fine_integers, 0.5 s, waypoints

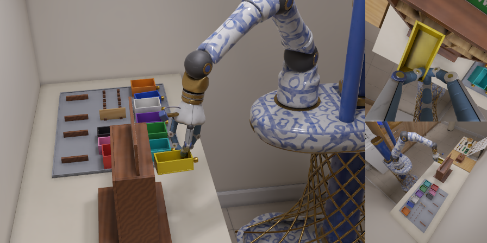R 503 370 1025, 20 11 -97, 1 -99 -11, 0, tips 0 -9 146, 6 4 145, -4 5 145. Base. Camera 634 1663 1871, -9 -86 -50, -99 12 -3
50303,37009,102468,-30147,-42,-3032,0,0,-932,14585,610,437,14517,-407,511,14526,0,0,0

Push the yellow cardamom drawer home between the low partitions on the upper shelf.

50506,37161,102444,-29936,1046,-2990,1983,0,1170,13233,-1799,-987,12608,1874,-1066,12412,-11,13,0
